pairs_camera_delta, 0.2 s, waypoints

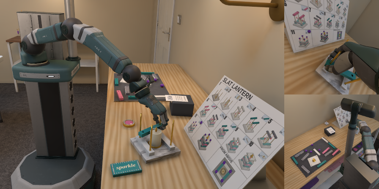R 76 122 923, 19 83 53, 59 33 -73, 18, tips 15 31 124, 21 63 125, 4 64 125. Base. Camera 545, 5 -92 -39

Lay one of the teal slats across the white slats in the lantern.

position x=+0 y=-4 z=-2 grip=-15 thumb thumb_x=+2 thumb_y=+12 thumb_z=-3 index index_x=-1 index_y=-10 index_z=-3 middle middle_x=+0 middle_y=-5 middle_z=-2
